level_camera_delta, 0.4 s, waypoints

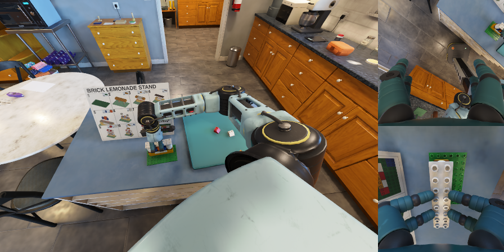R -150 553 311, -1 100 1, 18 1 -98, 20, tips 19 -18 109, 19 18 109, -19 18 109, -19 -18 108. L -464 81 -82, 0 100 0, 75 0 66, 112, tips 19 66 131, 19 -66 131, -19 -66 131, -19 66 131. Base. Head -41 52. Camera 646, 0 79 61, 100 0 0

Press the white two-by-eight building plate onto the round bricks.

R501504500500500500485t500503498i500494497m500495498r500505497 L500500500 B500500500 E501500
